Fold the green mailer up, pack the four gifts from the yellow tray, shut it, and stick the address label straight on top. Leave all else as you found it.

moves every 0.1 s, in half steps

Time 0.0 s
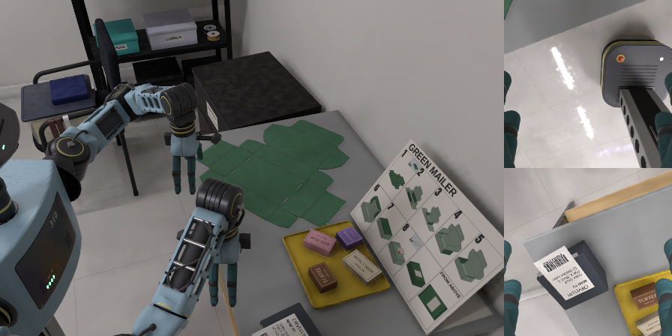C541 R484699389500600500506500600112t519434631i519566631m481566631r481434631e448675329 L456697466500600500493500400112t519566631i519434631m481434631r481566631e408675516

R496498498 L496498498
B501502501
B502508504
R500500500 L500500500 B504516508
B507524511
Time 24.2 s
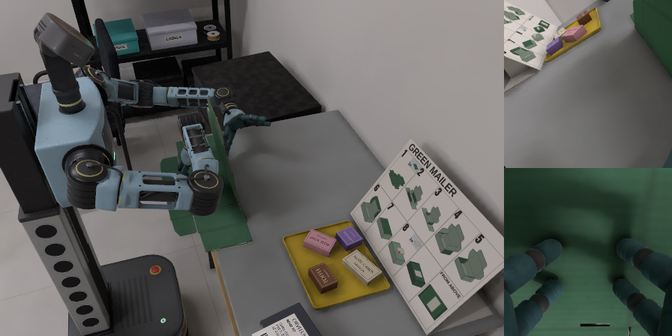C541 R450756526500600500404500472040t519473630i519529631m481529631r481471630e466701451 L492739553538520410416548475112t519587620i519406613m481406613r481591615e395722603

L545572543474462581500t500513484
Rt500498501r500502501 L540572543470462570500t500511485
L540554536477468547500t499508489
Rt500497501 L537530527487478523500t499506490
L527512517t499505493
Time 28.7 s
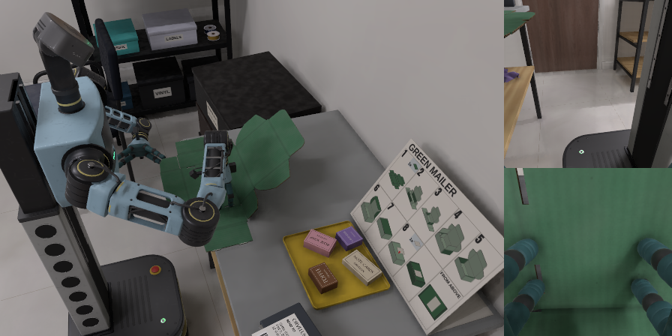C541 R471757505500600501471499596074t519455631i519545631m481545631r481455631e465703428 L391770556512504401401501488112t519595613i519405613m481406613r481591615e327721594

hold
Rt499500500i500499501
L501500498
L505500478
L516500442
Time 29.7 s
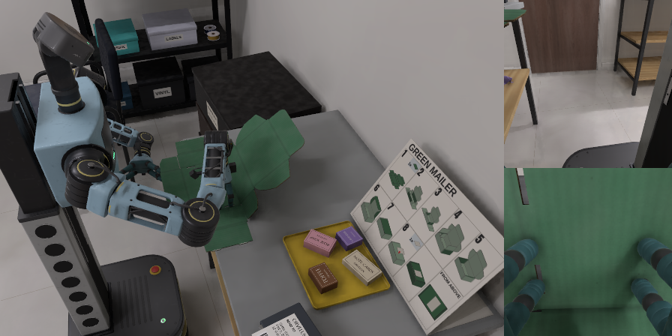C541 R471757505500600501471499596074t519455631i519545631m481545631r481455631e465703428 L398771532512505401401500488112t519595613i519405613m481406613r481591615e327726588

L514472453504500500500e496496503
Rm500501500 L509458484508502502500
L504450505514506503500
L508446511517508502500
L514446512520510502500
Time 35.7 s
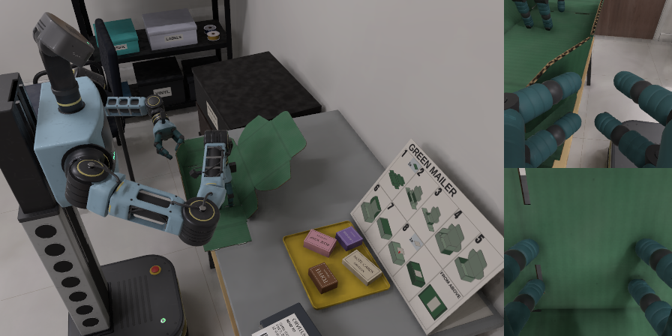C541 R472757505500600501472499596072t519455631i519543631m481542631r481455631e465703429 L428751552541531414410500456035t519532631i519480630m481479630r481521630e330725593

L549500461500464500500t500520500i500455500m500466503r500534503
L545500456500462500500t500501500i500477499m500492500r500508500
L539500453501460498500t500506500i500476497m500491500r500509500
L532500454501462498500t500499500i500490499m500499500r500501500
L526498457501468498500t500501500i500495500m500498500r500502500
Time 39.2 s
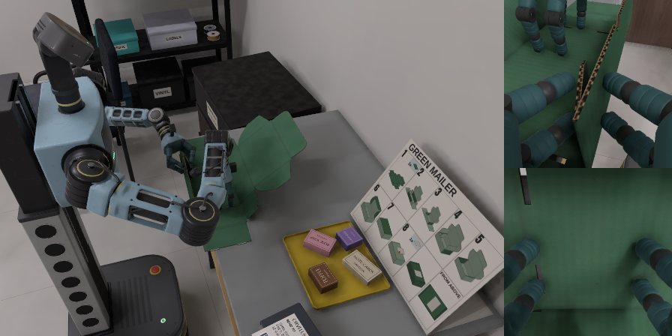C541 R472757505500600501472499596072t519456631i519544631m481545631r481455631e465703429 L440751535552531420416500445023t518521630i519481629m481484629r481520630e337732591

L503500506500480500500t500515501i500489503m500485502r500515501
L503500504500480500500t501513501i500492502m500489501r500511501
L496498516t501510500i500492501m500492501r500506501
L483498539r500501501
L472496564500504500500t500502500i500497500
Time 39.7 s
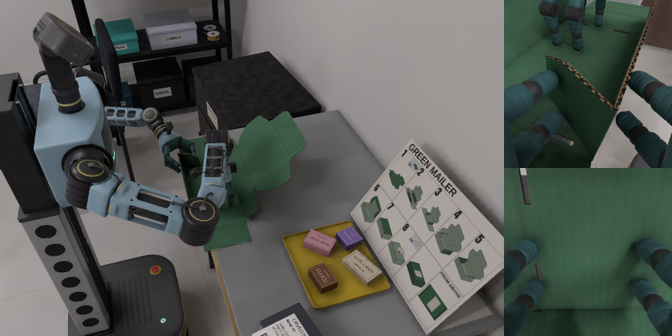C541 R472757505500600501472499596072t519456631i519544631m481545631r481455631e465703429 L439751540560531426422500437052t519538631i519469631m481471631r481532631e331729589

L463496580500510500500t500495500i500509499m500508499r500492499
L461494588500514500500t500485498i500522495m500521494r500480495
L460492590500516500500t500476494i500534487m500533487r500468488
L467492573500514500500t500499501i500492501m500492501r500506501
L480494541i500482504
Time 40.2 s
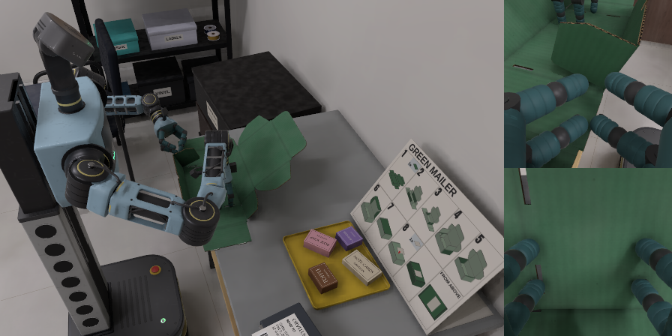C541 R472757505500600501472499596072t519456631i519544631m481545631r481455631e465703429 L431749558552532421417500445020t519523629i519487627m481487627r481515627e327724591

L491498516
hold
hold
hold
L535502533500506500500
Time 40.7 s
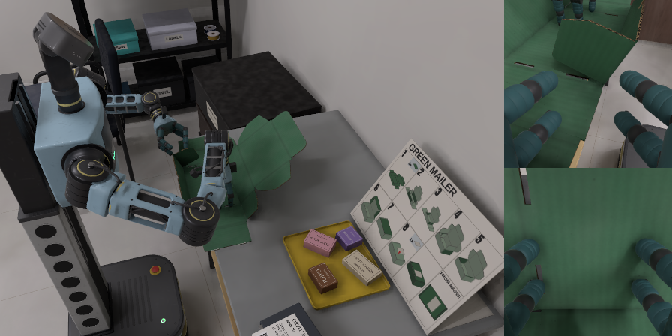C541 R472757505500600501472499596072t519456631i519544631m481545631r481455631e465703429 L430749559551531420416499446045t519531631i519470631m481470631r481530631e327724591

L570506568502512501500
L595508593504516500500
L603508595506516501500
L613506580506516501500
L623508563505516503500
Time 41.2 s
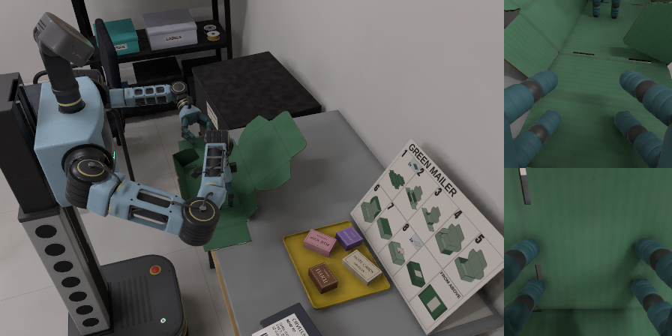C541 R472757505500600501472499596072t519456631i519544631m481545631r481455631e465703429 L451751578540533415410500457046t519531631i519469631m481469631r481531631e352727604

L632508550507518504500
L636508538508518502500
L637508532508518502500
L632506518508516502500
L612502475506512501500
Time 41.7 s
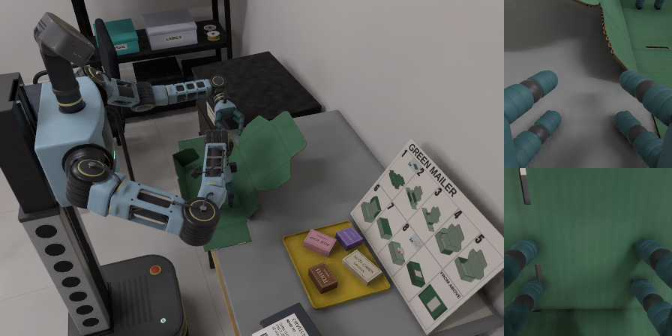C541 R472757505500600501472499596072t519455631i519543631m481545631r481455631e465703429 L480753585527535411404500471046t519531631i519469631m481469631r481531631e394724602

L585500437506506501500
L550502438
L524502465
L508502486502500501500
hold
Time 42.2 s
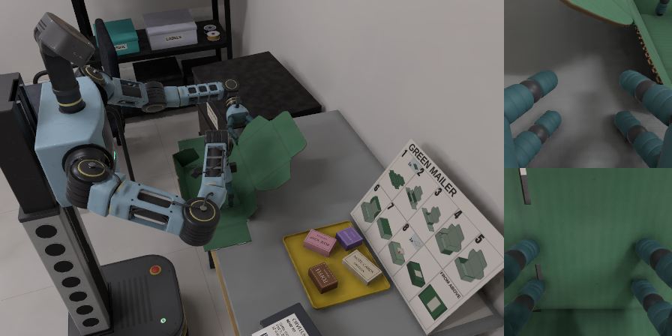C541 R472757505500600501472499596072t519456631i519544631m481545631r481455631e465703429 L489754577525538411404500473046t519531631i519469631m481469631r481531631e406721596

hold
hold
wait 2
L485500494
L469498490499500497500t500502500i500497500m500497500r500503500
L450488484496500498500
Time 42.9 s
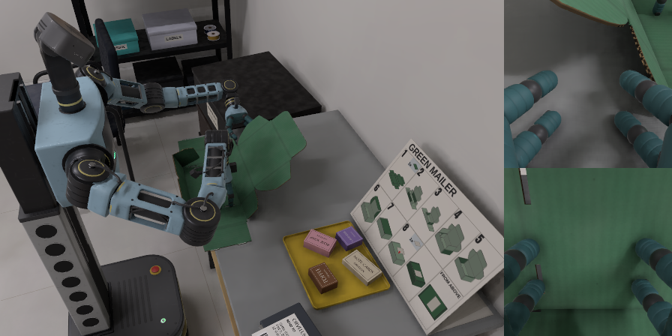C541 R472757505500600501472499596072t519456631i519544631m481545631r481455631e465703429 L487754576525538411404500473046t519532631i519469631m481469631r481531631e403723597

L437478477492502498500t500504500i500495500m500495500r500505500
L429482468490508497500t499505500
L432492458489518496500t499508499i500495500m500495500r500505500e450520509
L446498452490526497500t499508499i500496500m500496500r500504500
L463502448493534501500t500509499i500495500m500495500r500505500
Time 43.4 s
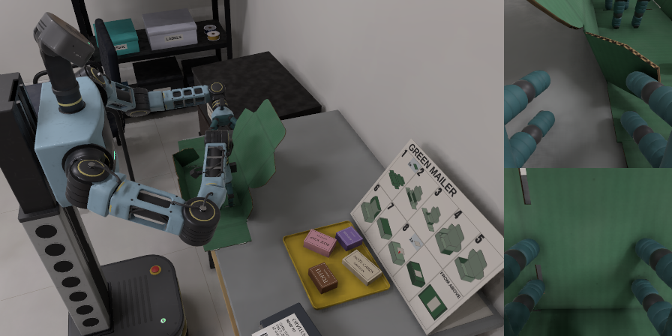C541 R472757505500600501472499596072t519456631i519544631m481545631r481455631e465703429 L473751569519532407402501480058t518538631i519463631m481463631r481537631e389729600

L477502442497538501500t500508500i500496500m500496500r500504500
L488500439499540502500t500507500i500496500m500496500r500504500
L496500432500542500500
L504500431500544500500t501502500
L508500436502540501500
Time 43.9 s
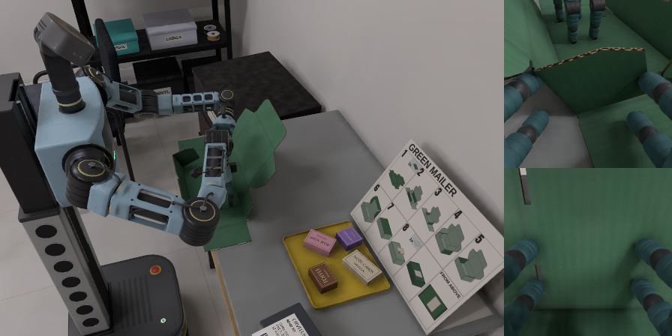C541 R472757505500600501472499596072t519456631i519544631m481545631r481455631e465703429 L470751556490530405401500511072t518546630i519458631m481459631r481541631e400727594

L508498445502534501500t501495501m500502500r500498500
L506498460503522499500
L503498474t500494500i500501500m500505500r500495500
L500500484t500495500i500511500m500509500r500491500
L499500486500500500500i500512500
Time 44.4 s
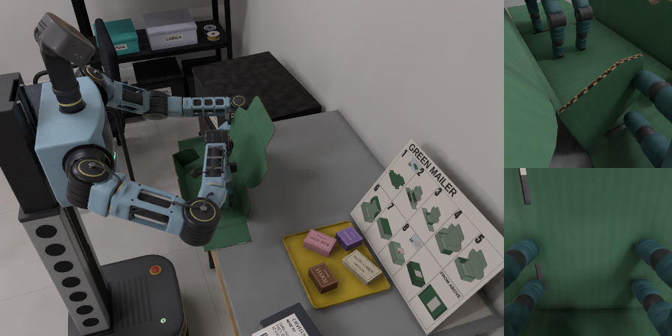C541 R472757505500600501472499596072t519456631i519544631m481545631r481455631e465703429 L470751548475531408404500526068t519542631i519457631m481463631r481537631e409725588

L498500487500494500500t500495500i500514500m500509499r500491499
L500500488500490500500t500493500m500507499r500493499
L500500488500484500500
L501500489500482500500
L501502489500480500500
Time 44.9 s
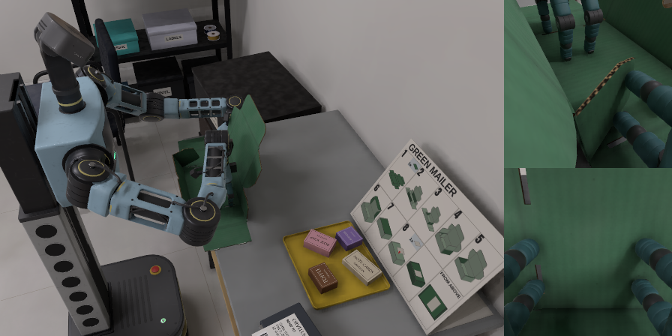C541 R472757505500600501472499596072t519455631i519544631m481545631r481455631e465703429 L471751546483531406402501518052t519535631i519466631m481472630r481529630e404728589

L503500490500480500500
L502500492500480500500t500493499i500510499m500507499r500493499
L504500493500480500500
L503500495500482500500t500494499i500509499m500507499r500492499
L503500495500482500500t500494499i500511498m500508499r500491498
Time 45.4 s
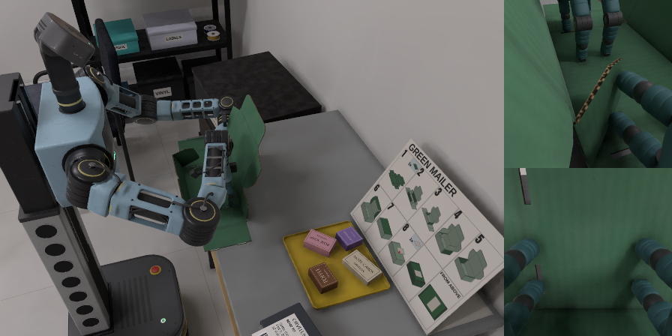C541 R472757505500600501472499596072t519455631i519544631m481545631r481455631e465703429 L472751544497531405400500503039t519528630i519473631m481478629r481524630e397731591

L503500495500482500500t500494499i500512498m500508499r500490498
L505500496500482500500t500493499i500513497m500509498r500489497
L505500496498482499500t500493499i500513497m500509498r500489498
L504498497498482499500t500493499i500513496m500510497r500488497
L503498499498484499500t500493499i500513496m500510497r500488497
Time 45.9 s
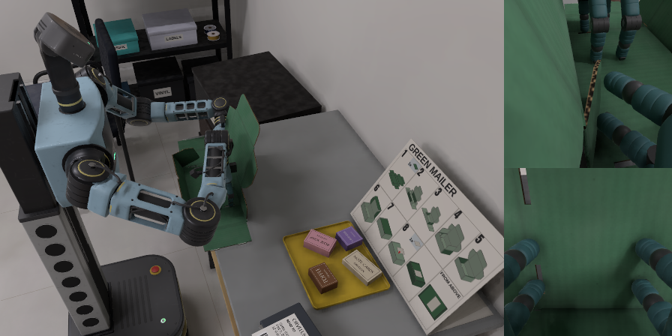C541 R472757505500600501472499596072t519456631i519544631m481545631r481455631e465703429 L473751543510531406401500489018t519518629i519483629m481488628r481513628e391734592

L501500498500488500500t500493499i500513496m500511497r500488497
Lt500493498i500513496m500512496r500489496
L498500499500502500500t500494499i500512496m500512496r500489496
L497500501500510500500t500499500i500506498m500506498r500493498
L495500502500516500500t500506502i500496501m500495501r500504501
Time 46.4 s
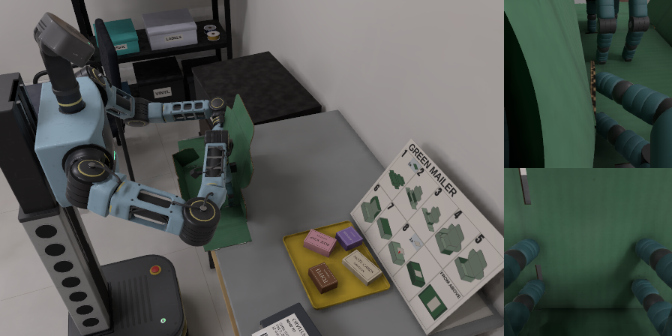C541 R472757505500600501472499596072t519456631i519544631m481545631r481455631e465703429 L474751544513531406401500486006t519511628i519489628m481491628r481510629e390735592

L495500502500518500500t500510503i500490503m500488503r500511503
L495500502500518500500t500511503i500489503m500487503r500513503
L495500502500518500500t500509502i500488502m500486502r500515502
L495500502500518500500i500490501m500492501r500512501
L495500502500520500500t500505500i500490500m500494500r500508500
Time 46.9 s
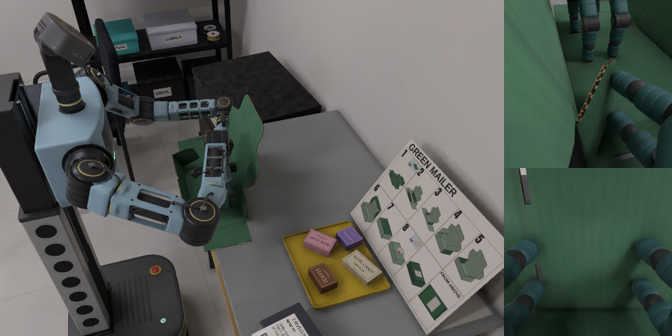C541 R472757505500600501472499596072t519456631i519544631m481545631r481455631e465703429 L472751544501531405400501499034t519524631i519474632m481475631r481526632e396732591

L495500502502520501500t500506500i500491499m500495500
L496498503502520501500t499507500i500493499m500495500
L496498507500518500500i500495499m500496500r500502500
L491498529500510500500t500502500i500498499
L487496557500500500500i500501500
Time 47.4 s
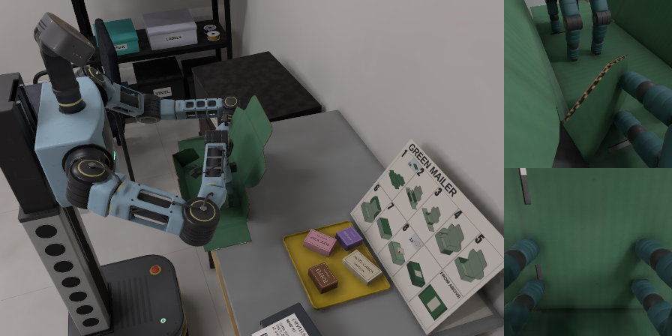C541 R472757505500600501472499596072t519456631i519544631m481545631r481455631e465703429 L471751546488530406401500513053t518532631i519462631m481470631r481531631e402729590

L483494582500492500500i500503500
L481492592500488500500i500505500
L478492598500486500500i500506500e471482541
L481492592500486500500i500506500e474480538
L488494564
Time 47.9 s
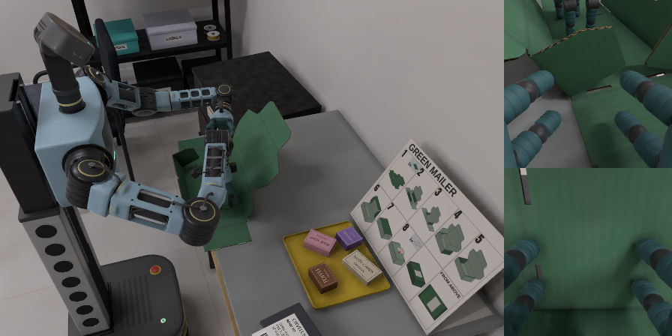C541 R472757505500600501472499596072t519456631i519544631m481545631r481455631e465703429 L467749566496531405400500504048t519532631i519467631m481469631r481531631e396726598

L494498531
L498500508
L498500499502500501500
hold
hold
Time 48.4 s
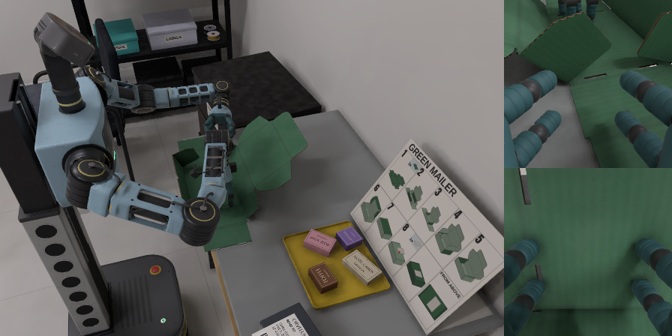C541 R472757505500600501472499596072t519456631i519544631m481545631r481455631e465703429 L466749570498531405400500502046t519532631i519469631m481469631r481531631e395725600

L475484532t500505500i500494500m500494500r500506500
L448468565500498500500t500516500i500483500m500482500r500517500
L419468572500488500500t500516500m500483500
L400482553500478500500
L386498520500468500500
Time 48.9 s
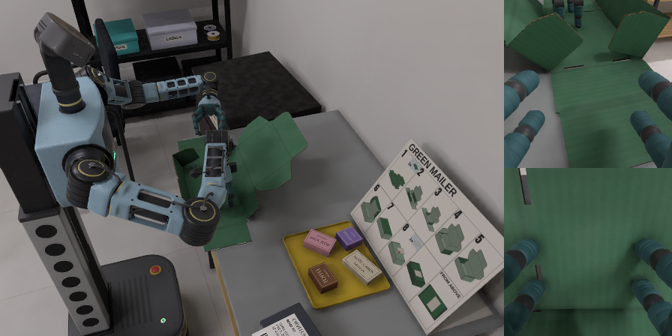C541 R472757505500600501472499596072t519456631i519544631m481545631r481455631e465703429 L455745581504532405400500495077t519547631i519454631m481454632r481546632e381724607

L381508496500462500500
L379514479499460502500e306476492
L379516475501458503500e315486455
L377518474501456503500
L372520475502454501500
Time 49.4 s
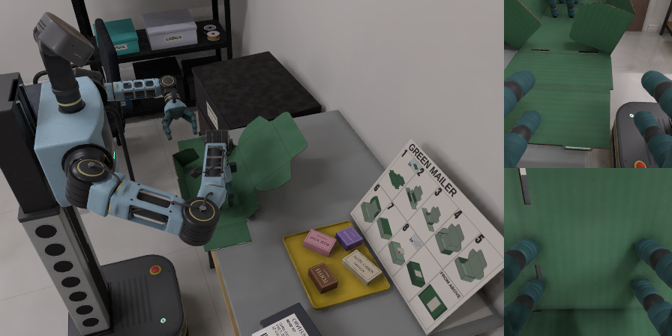C541 R472757505500600501472499596072t519455631i519543631m481545631r481455631e465703429 L429748579534533412407500464080t519548631i519452631m481452631r481548632e339722603

L378532477502456501500
L404552475502464501500
L442578473501476503500e448518396
L480606471499488502500e495540431
L502602471
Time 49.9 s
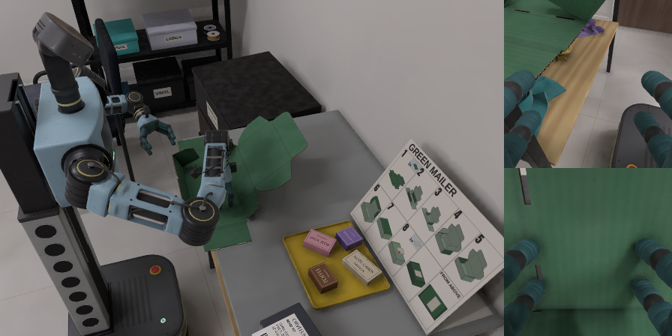C541 R472757505500600501472499596072t519456631i519544631m481545631r481455631e465703429 L411761574555534424419501442080t519548631i519452631m481452631r481548632e318723578

L506568481
hold
hold
hold
hold
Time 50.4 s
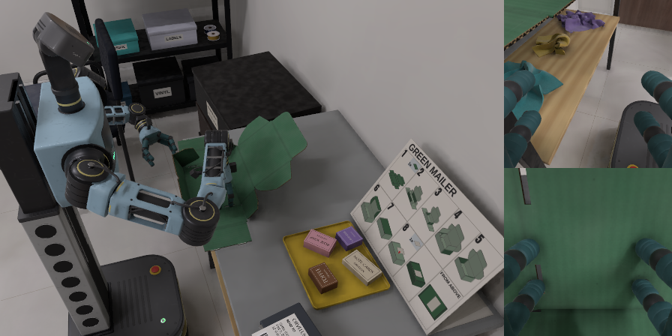C541 R472757505500600501472499596072t519456631i519544631m481545631r481455631e465703429 L412770571555534424419500442080t519548631i519452631m481452631r481548632e320727576

L522496501502500501500
L541488500
L539464499502500501500
L523438495
L510418490500502500500
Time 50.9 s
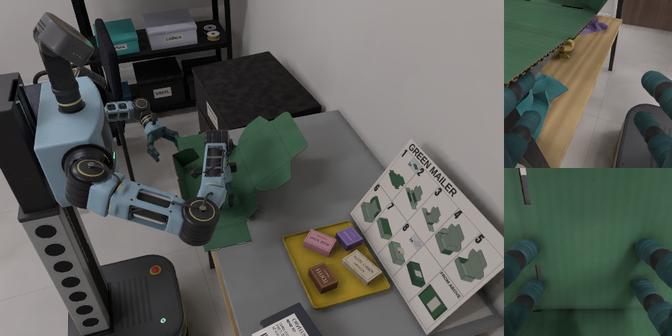C541 R472757505500600501472499596072t519456631i519544631m481545631r481455631e465703429 L418762571555535424419500442080t519548631i519452631m481452631r481548632e322727579

L506410485498508499500
L507410479495518497500
L511412472493528496500
L516416463489540494500
L521422454489550494500
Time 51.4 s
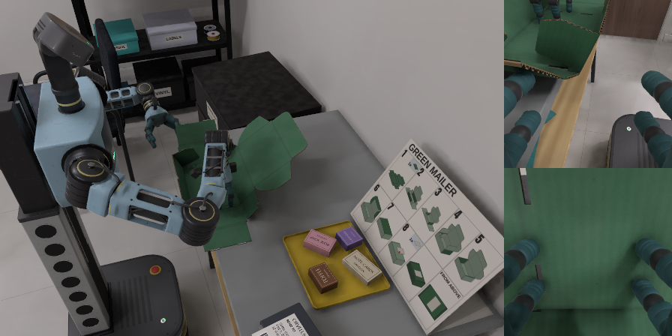C541 R472757505500600501472499596072t519456631i519544631m481545631r481455631e465703429 L420743565540531413409500458080t519548631i519452631m481452631r481548632e325725587

L525432443489556496500
L528444433489554496500
L528460424492538498500e575500555
L525472420
L521486429
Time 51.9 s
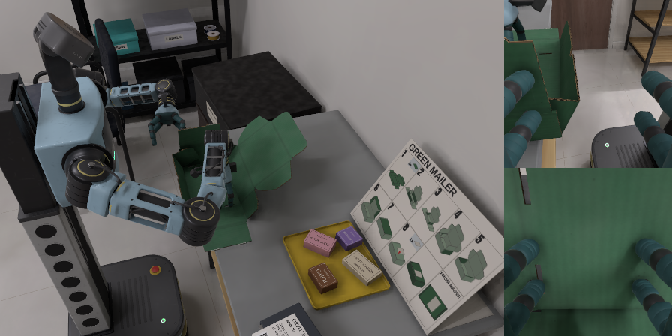C541 R472757505500600501472499596072t519456631i519544631m481545631r481455631e465703429 L425733550512525404401499487080t519548631i519451631m481452631r481548632e342725601

L515494449
L499502502503498499500
L484508555504498500500i500500501
L473516590509496500500
L470526600511496501500
